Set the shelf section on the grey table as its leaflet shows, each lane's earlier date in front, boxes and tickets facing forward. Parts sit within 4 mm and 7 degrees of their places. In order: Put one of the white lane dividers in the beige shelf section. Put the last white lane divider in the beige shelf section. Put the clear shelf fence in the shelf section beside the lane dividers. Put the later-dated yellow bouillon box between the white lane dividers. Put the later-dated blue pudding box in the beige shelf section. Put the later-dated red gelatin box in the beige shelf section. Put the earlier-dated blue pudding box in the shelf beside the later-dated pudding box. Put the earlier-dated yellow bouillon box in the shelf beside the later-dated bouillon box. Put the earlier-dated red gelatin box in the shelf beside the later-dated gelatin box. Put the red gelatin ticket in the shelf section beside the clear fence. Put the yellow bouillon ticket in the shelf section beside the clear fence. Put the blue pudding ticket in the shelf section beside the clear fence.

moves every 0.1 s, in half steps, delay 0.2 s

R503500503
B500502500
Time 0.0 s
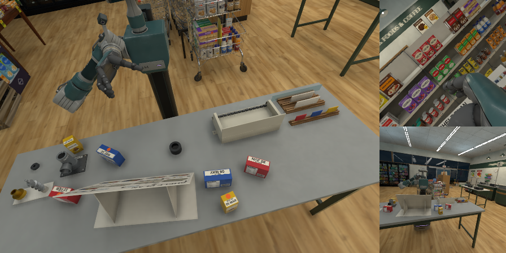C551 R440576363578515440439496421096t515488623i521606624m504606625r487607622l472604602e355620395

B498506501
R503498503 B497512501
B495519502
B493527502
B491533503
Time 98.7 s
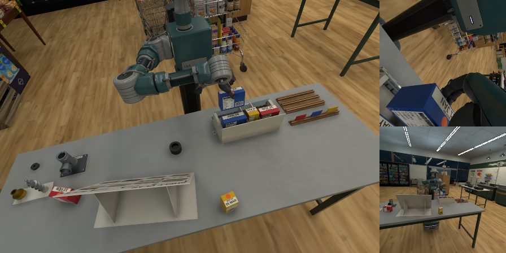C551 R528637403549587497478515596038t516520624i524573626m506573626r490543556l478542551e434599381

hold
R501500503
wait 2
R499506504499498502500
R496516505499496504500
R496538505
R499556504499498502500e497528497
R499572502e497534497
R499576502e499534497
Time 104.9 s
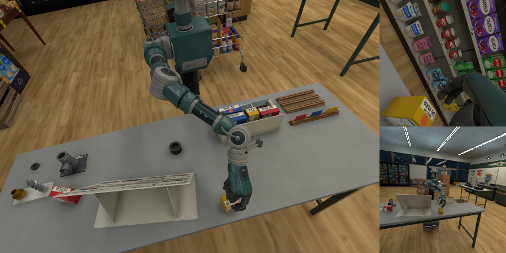C551 R517664300457588482539500408055t515512624i524582625m506582626r490540566l479539560e465601383

R503540503
R501530504
R499516504
R499504504
hold
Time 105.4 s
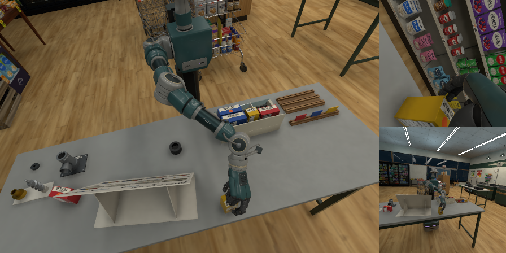C551 R517674300456588482537500407064t515507624i524586625m506587625r490540566l479539560e467607383

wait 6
Rt500506500i500495500m500495500
hold
R499498504i500495500m500495500
Rt500504500i500495500m500495500
Rt500504500i500495500m500495500
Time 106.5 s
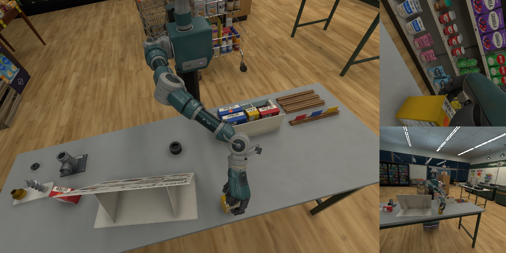C551 R517674300456588482537500407056t515511624i524583625m506583626r490540566l479539560e467608383

Rt500504500i500495500m500495500
Rt500504500i500495500m500495500
Rt500504500i500495500m500495500
Rt500504500i500495500m500495500
Rt500499500i499500500m500494500
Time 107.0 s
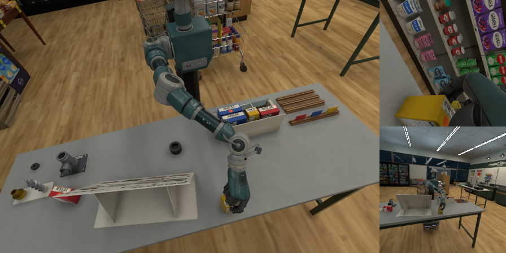C551 R517674300456588482537500407044t515517624i524576625m506576626r490540566l479539560e467607383

Rt500506499i499497499m500497499l500500499
Rt501514498i499494499m500495498r500500497l501500497
Rt501521496i499491498m500493497
Rr500500497
Rt501520496i499490498m500490497r500500497l501500497
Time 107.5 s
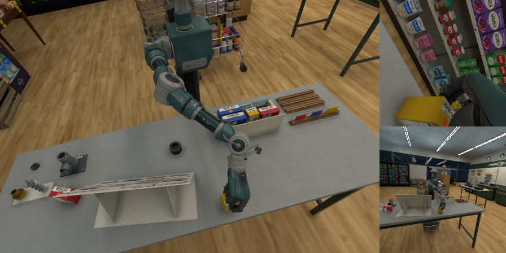C551 R517674300456588482537500407040t515518624i524573625m506573626r490540565l479539559e467607383

R501496503
R501482503r500500497
R501464504i499490498r500500497l500500498
R501438509500494500500
R505420518502486501500
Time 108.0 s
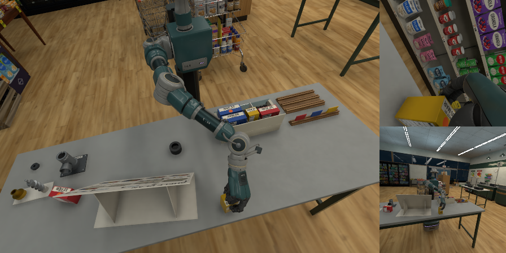C551 R517672300456588482537500407038t515519624i524573625m506573625r490540560l479539554e467607383

R509408537502468501500t502519496r500501498l500501498
R516410555502452501500e429426500
R518426573502442501500e421430504
R522442583504438501500r499501499l500501499
R524462590505434504500
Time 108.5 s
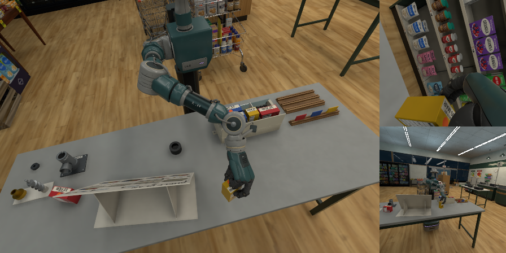C551 R519652308461588472558501419038t515519624i524573625m506573625r491541557l479540552e455593382

R524472588503430503500
R522482587503430503500r500502499l500501500
R521486585503430503500e444502503
R521488585501428503500e455506502
R524486583501428503500
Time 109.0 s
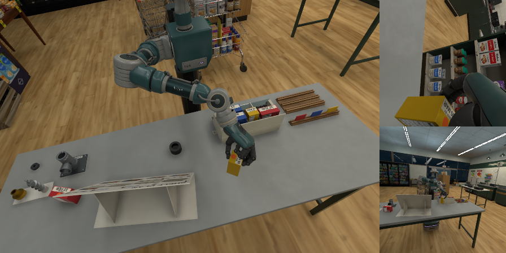C551 R525644328479588457593504464038t516519624i524573625m506573625r490542556l478541551e437585384

R522488581501428503500
R521490578501426503500
R520492576501426504500
R522490576501426504500e497540491
R523490579499426504500e507538490
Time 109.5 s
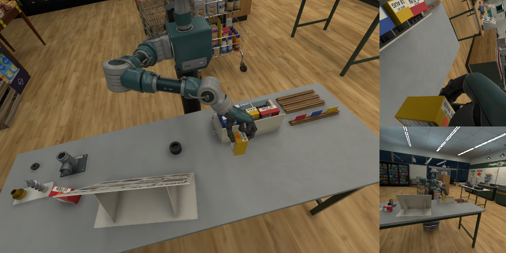C551 R530641348506588452596508526038t516519624i524573625m506573625r490543556l478542551e427589384

R523490579499426502500e518536489
R523490579499428502500
R525490579499428502500
R526490582499428504500
R526488584499430504500e555512492
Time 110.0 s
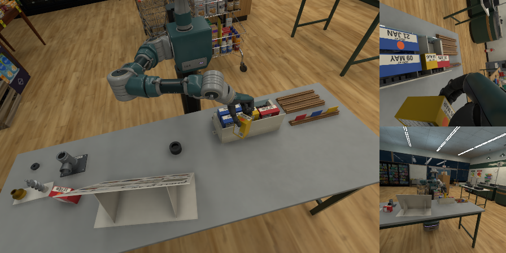C551 R536638367531587462563511577038t516519624i524573625m506572625r490543556l478542551e429597382

R527486586497432501500e556506495
R528486589497434501500e562506497
R531488594497438501500e563506499
R532490596497442501500e566504502
R530494596498454499500e560500504
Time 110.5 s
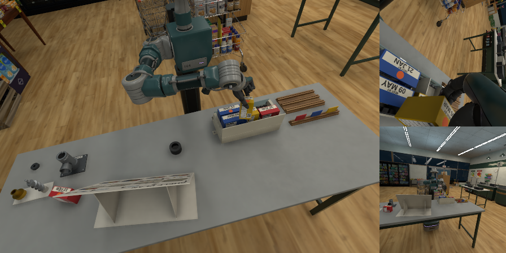C551 R543635389546587484508514599038t516519624i524573625m506572625r490543556l478542551e441600380

R526498588498468499500e551496506
R518506562500484500500
R510514535
R505512512
R501504504500500500500
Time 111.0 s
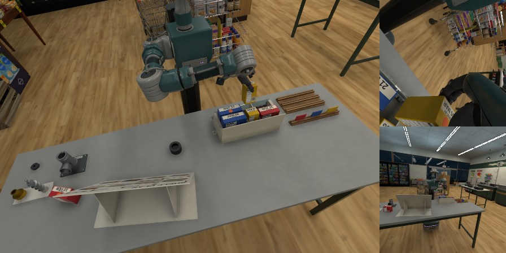C551 R549635409549587497478515596038t516519624i524573625m506572625r490543556l478542551e455600381

hold
hold
R501500503
hold
hold
R502502501
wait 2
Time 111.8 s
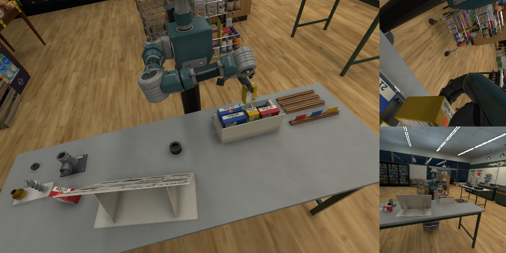C551 R549636409549587497478515596038t516519624i524573625m506572625r490543556l478542551e455601381

hold
R502506501502498501500
R503516499
R503536499501498503500
R502554501
R499570502e497534497
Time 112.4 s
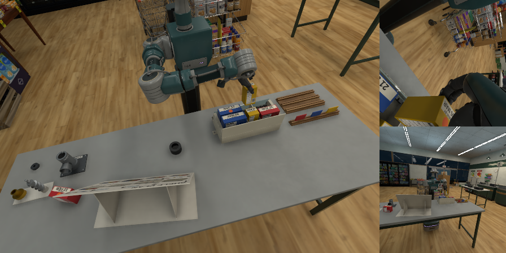C551 R549638409549587499477514596038t516519624i524573625m506572625r490543556l478542551e456602381

R499574502e492534498
R499572502e497536497
R499566502e498540499
R499548502e500528500
R499530502e500514500
